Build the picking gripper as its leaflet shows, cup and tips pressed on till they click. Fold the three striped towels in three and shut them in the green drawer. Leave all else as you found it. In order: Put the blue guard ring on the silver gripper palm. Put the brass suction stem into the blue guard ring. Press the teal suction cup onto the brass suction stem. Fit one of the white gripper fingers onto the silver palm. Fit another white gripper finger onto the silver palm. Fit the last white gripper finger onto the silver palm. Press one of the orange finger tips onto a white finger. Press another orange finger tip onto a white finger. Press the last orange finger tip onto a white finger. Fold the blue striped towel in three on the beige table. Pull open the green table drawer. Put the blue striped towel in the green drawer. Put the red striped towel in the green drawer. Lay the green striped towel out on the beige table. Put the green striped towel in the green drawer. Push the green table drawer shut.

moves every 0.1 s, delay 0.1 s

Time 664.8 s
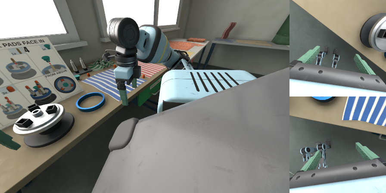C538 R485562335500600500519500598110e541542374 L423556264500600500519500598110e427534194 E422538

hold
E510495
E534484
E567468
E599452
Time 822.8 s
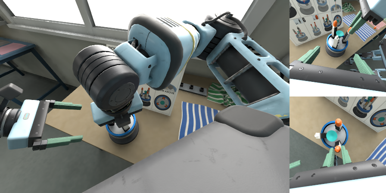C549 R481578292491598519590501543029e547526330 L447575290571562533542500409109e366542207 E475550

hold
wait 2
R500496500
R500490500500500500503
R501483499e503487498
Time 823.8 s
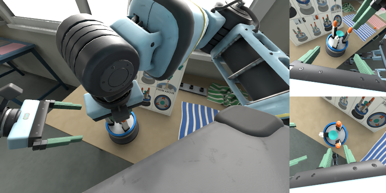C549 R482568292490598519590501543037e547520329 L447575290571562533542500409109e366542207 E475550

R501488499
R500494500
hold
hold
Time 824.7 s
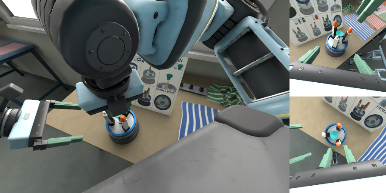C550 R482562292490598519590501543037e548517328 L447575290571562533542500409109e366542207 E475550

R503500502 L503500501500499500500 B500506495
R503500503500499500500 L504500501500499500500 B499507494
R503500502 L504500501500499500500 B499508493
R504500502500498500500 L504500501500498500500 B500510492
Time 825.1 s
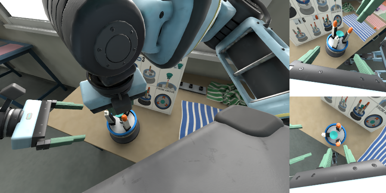C550 R483562293490598518590501544037e550517329 L448575290571562534544500410109e367541208 E475550

R504500503 L504500501500498500500 B500511492
R504500504500498500500 L504500501500498500500 B499512491
R505500504500498500500 L505500501500498500500 B499512490
R506500504500498500500 L506500501500498500500 B500513489
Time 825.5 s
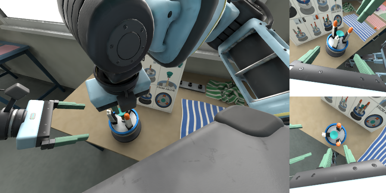C550 R485562294490598518588501547037e553518330 L450575291570562537547500412109e367541209 E475550

R506500505500498500500 L506500502500498500500 B500514489
R505501505500498500500 L505500503500498500500 B499515489
R506500505500498500500 L506500502500498500500 B499515488
R506499504500497500500 L507500501500497500500 B500515487
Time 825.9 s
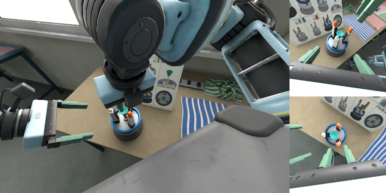C550 R488562296489598518587501550037e556519331 L453575292568562539549500413109e368540210 E475550

R506500505500497499500 L507500502500497500500 B500516487
R506501507500497499500 L506500503500497500500e502494506 B499517487
R506500506500498500500 L506500502e501493505 B499517487
R507499505500498500500 L507500502500498500500 B499516487
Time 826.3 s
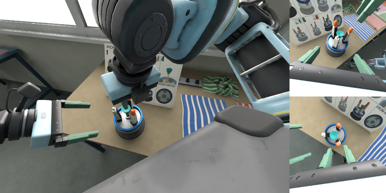C550 R491562299489598517584500554037e561520331 L456575293567562542553500415109e368538213 E475550

R507500506500497500500 L507500503500497500500 B500516487
R506502506500497500500 L507501503500497500500 B500516487
R505500506500498500500 L506500503500497500500 B499517487
R505499505500498500500 L506500502500497500500 B499516487
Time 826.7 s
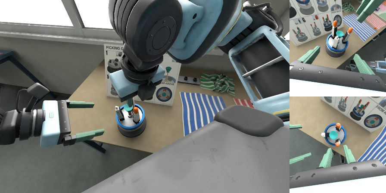C550 R493563301488598517582501557037e565522332 L459576294565562544556500417109e369538216 E475550

R506499505500498500500 L506499502 B499516487
R506500506500497500500 L506500503500498500500 B500515488
R505501506 L506500503500497500500 B500514489
R505500506500498500500 L505500503 B500513489
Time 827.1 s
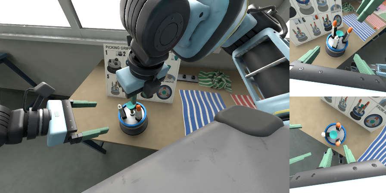C549 R496563304487598516580501560037e569524332 L462576296563562547559500420109e370537219 E475550

R505500505500498500500 L505500502500498500500 B499513489
R504500504500498500500 L505500502500498500500 B499512490
R504500504500498500500 L505500502500498500500 B499512491
R504500504500498500500 L504500503 B500511492
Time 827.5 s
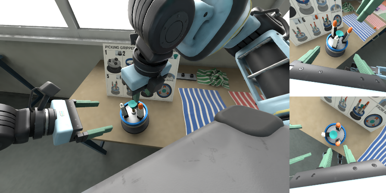C549 R497563306486598516578501562037e572525332 L464576297562562548562500421109e370536222 E475550

R503500504 L503500502500499500500 B500509493
R503500504500499500500 L503500502500498500500 B500508494
R503500503 L504500501 B500507494
R502500502500499500500 L502500501 B499506495
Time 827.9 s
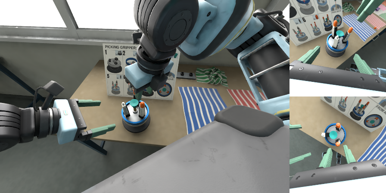C550 R499563308486598515577501564037e575526331 L465576298561562550564500423109e371536224 E475550

L501500501 B499504496
R501500501 L501500501501499500500 B500503497
hold
L501500500
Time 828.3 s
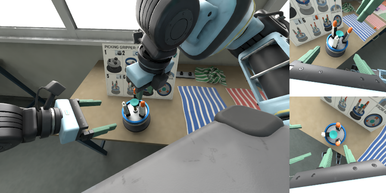C549 R499563308486598515576501565037e576526331 L466576298560562551564500424109e371536225 E475550

hold
hold
L500500500
hold
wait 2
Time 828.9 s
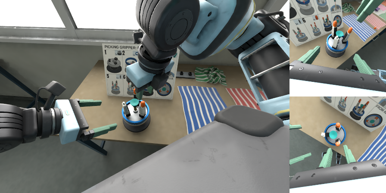C550 R499563308486598515576501564037e576526331 L466576298560562551564500424109e371537225 E475550

R505501502
R511502504500501500500
R519503507500502500500
R526503509500502500500
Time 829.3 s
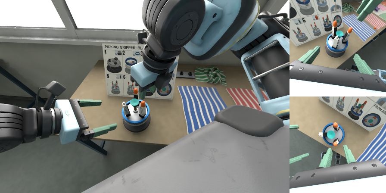C550 R503564310486598515577501564037e579527331 L466576298560562551564500424109e371537225 E475550

R534505512500503499500
R540506514500504499500
R543506515500504499500
R543506515499504499500
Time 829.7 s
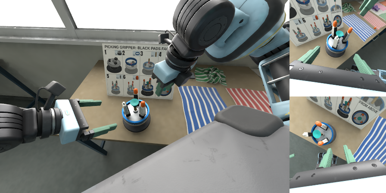C550 R518566315487598516580501560037e595531327 L466576298560561551564500424109e371537225 E475550

R542508515499504499500
R541510514500504499500
R541513512500504499500
R541516511500504499500
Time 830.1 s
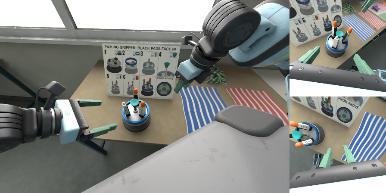C550 R537570322489598516584500555037e615536315 L466576298560561551564500424109e371537225 E475550

R541518510500504500500
R539518509500505500500
R540519509500505499500
R540519508499504499500
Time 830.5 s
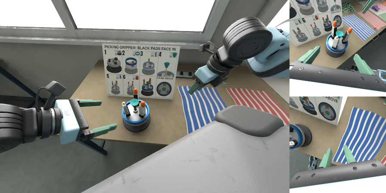C549 R554578326491598516587500549037e631540299 L466576298560561551564500424109e371537225 E475550

R540519506499504499500
R540519503500505499500e519502461
R540518497500505500500e517501456
R539516490500505500500e514501455
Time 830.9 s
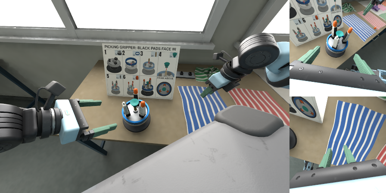C550 R572586328492598516590500543037e640540281 L466575298560562551564500424109e371536225 E475550

R539516485500506499500
R538516483500506500500
R539516482500505500500
R539515482500505500500
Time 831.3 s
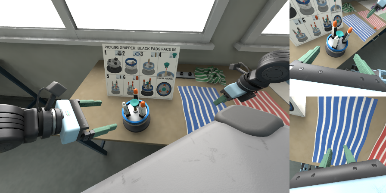C550 R589594322493599516594500535037e646541260 L466576298560562551564500423109e371537225 E475550

R537515481500505500500e499499453
R536514479500505499500e497500453
R534512475500504499500e493499455
R531511471e490498453
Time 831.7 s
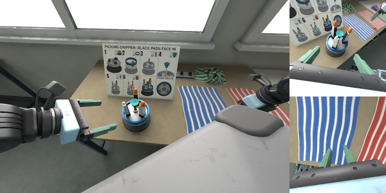C550 R606600313495598517596500528037e646539239 L466576298560562551564500424109e371537225 E475550

R528509467e486498453
R524507466e484498454
R515504477
R507502490
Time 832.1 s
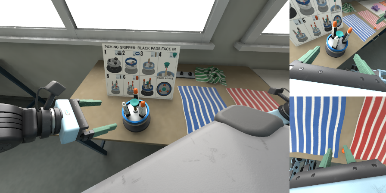C549 R617604300495598517596500527037e640539218 L466576298560561551564500423109e371537225 E475550

R504502495
R503501495e497489496
R503500495e497473500
R503500496e497462504
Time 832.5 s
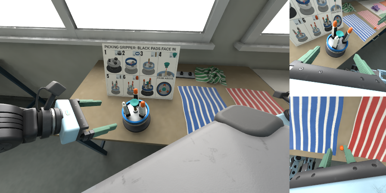C550 R619604297495598517596500527037e638536214 L466576298560562551564500424109e371536225 E475550

R503501496e495455509
R503501495e491443517
R503500495e487435527
R503500496e483436536
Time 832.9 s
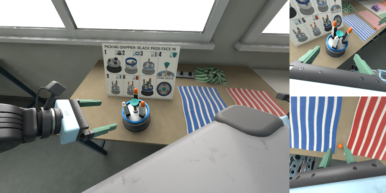C550 R620604295495599516596500527037e635516219 L466576298560562551564500424109e371537225 E475550

R497501494499498503500e479442543
R493501493499497506500e476448550
R498501496500499503500e474456555
R510502498502502497500e473465559
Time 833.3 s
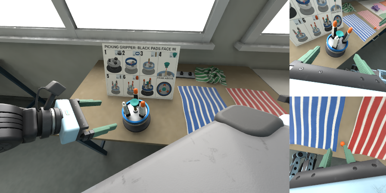C549 R619605293490598515595505529037e626490237 L466576298560562551564500424109e371537225 E475550

R513502499501502495500e481480540
hold
hold
hold
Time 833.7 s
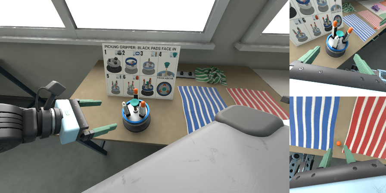C550 R623605292495599516596500527037e619480254 L466575298560562551564500424109e371536225 E475550

R500500500
hold
R500501500
R500502500
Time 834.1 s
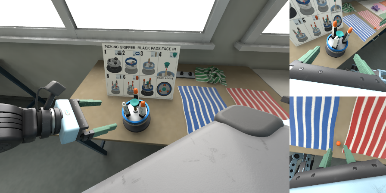C550 R623605292495599516596501527037e619480254 L466575298560562551564500424109e371536225 E475550

R500505501501500499500
R500510502
R500514502500500500496
R501516503
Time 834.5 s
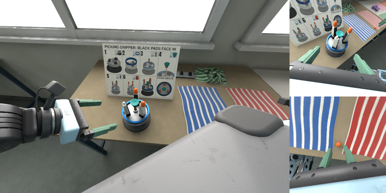C549 R623609293496598517596500527037e619481258 L466575298560562551564500424109e371536225 E475550

R501517502
R500516501
R500514501
R500510500
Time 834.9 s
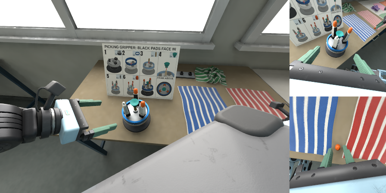C550 R623616293495598517596500527033e622485267 L466575298560562551564500424109e371536225 E475550

R500506500
hold
hold
hold
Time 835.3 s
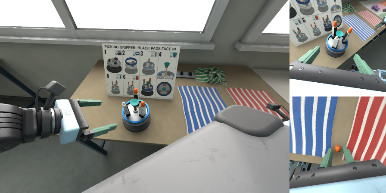C550 R623618294495598517596500527033e623488271 L466575298560562551564500424109e371536225 E475550

R500500499500500500493
hold
R500500500500500500493
hold
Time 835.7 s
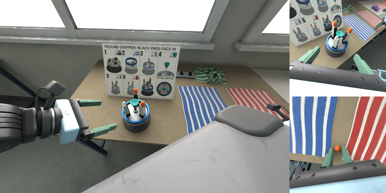C550 R623618293496598517596500527019e623488271 L466575298560562551564500424109e371536225 E475550

R500500500500500500493
hold
hold
hold
R500500500500500500493
R500500500500500500504
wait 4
R499495500
